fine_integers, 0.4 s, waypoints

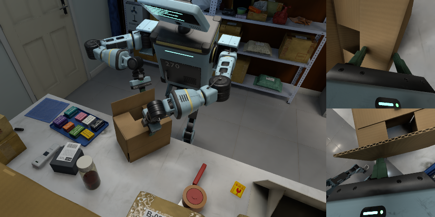R 385 -106 966, 31 41 -86, 81 -59 2, 0. L 554 -2 947, -26 -35 -90, 54 72 -44, 76. Base. Camera 1196 342 1729, -69 -28 -67, -40 92 2
38510,-10564,96638,-25187,-12856,-7036,0,55386,-227,94722,-9270,-27781,6399,7585,0,0,0

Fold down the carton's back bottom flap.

43750,-14114,101973,-24466,-12963,-7698,58,55364,-276,93954,-9322,-27856,6083,7521,-5,-22,1
